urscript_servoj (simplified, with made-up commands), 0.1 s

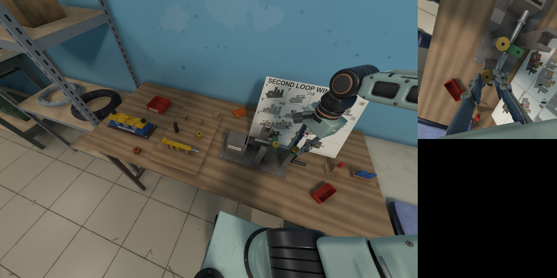R joints 74 43 88 121 -48 67 -93, 412 -49 156, 1 0 -100, 77 64 1, 26. Torso joints 344. Base. Camera -11 160 642, 56 21 -80, 34 -94 0
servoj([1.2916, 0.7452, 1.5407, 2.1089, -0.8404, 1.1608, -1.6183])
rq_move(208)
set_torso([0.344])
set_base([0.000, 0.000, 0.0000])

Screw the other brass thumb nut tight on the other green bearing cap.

servoj([1.2746, 0.6236, 1.4599, 2.1103, -0.7274, 1.0668, -1.2227])
rq_move(254)
set_base([0.000, 0.000, 0.0001])
